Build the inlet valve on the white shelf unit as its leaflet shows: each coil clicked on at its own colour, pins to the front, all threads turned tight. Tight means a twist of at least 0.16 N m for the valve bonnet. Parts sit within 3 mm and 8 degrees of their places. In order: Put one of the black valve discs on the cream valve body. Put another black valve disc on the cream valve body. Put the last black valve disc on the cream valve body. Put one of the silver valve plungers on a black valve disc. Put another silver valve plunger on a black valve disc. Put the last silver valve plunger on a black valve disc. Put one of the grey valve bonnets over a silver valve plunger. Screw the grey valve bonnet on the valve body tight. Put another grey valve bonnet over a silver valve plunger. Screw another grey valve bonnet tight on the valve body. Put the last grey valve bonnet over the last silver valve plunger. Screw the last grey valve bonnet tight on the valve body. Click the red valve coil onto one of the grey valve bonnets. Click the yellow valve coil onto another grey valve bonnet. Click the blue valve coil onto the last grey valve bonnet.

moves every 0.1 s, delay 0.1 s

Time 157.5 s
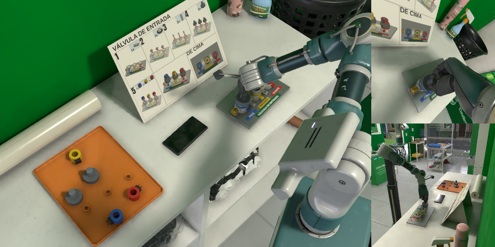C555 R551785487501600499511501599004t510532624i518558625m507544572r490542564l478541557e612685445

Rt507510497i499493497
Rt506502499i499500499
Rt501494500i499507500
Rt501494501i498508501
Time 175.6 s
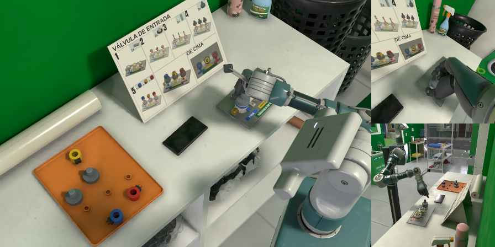C555 R540777479465593511530500595023t515520624i515572625m506544574r490540566l479540559e628748427

R460502478499481497500t500501500i499499500m499500500r500500501e491445537
R460502477499480497500t500505500i500494499m499500500r501500500e484436538
R460503477499480496500t499498501i499503501m500500501r500500501e475438536
R460503477500480496500t500499500e467445531
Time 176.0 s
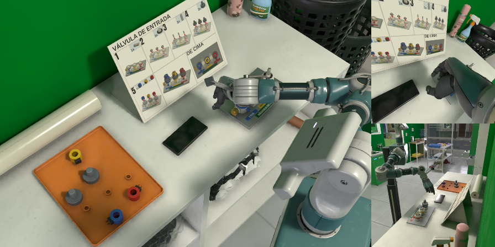C555 R524778470468595501502500600017t515524624i515568625m506543574r490540566l479540559e621723442

R459502477500480497500t500498500e463456526
R459502477500481497500
R460502477500481497500e461477516
R460501477501480497500
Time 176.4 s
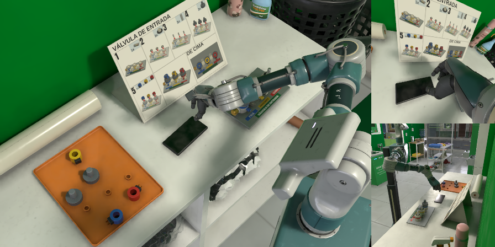C555 R506780461474596493475500597020t515522624i515571626m506543574r490540566l479540559e604707452

R460502476501480497500
R460501476502480497500e462495508
R460502476502481498500e467511506
R461504477502481498500e467508504
